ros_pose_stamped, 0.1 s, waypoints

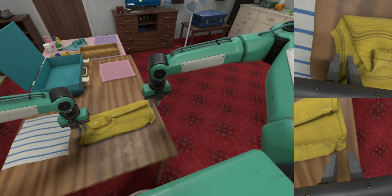R 494 -179 125, 6 0 -100, 0 -100 0, 21. L 526 175 28, 0 0 -100, -1 -100 0, 13. Base. Head -18 46. Camera 133 -25 569, 66 -21 -72, -31 -95 0
right_pose: {position: {x: 0.4939, y: -0.1785, z: 0.1250}, orientation: {x: -1.000, y: 0.001, z: -0.030, w: 0.000}}
right_gripper: {position: 0.0210}
left_pose: {position: {x: 0.5257, y: 0.1745, z: 0.0284}, orientation: {x: -1.000, y: 0.003, z: 0.001, w: 0.002}}
left_gripper: {position: 0.0133}
base: {forward: 0.0000, left: 0.0000, turn_left: 0.000}
head: {pan: -0.310, tilt: 0.797}

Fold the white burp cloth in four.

right_pose: {position: {x: 0.4936, y: -0.1785, z: 0.1252}, orientation: {x: -1.000, y: 0.001, z: -0.031, w: 0.001}}
left_pose: {position: {x: 0.5257, y: 0.1748, z: 0.0556}, orientation: {x: -1.000, y: 0.002, z: 0.002, w: 0.006}}
left_gripper: {position: 0.0173}
base: {forward: 0.0005, left: -0.0007, turn_left: 0.000}
